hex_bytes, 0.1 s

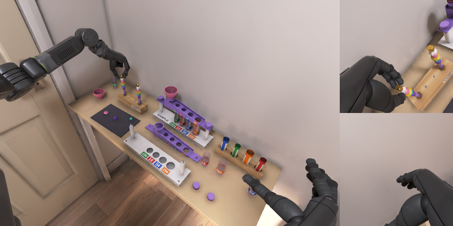R 211 322 185, -4 29 96, 96 -24 11, 96, tips 15 -12 123, 21 106 124, 4 106 125, -13 107 122, -28 104 102. L -226 498 794, -1 100 0, -86 -1 -52, 15, tips 16 -32 124, 24 -61 126, 6 -62 125, -10 -41 57, -22 -41 51. Base. Camera 659, 1 68 73, 100 -2 0

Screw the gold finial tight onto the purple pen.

8008008008008008000008008008008008008008008008008008008008008008008077FF7FD8007FE5ACD5880080080080080080080080080080080081A806813809800800800
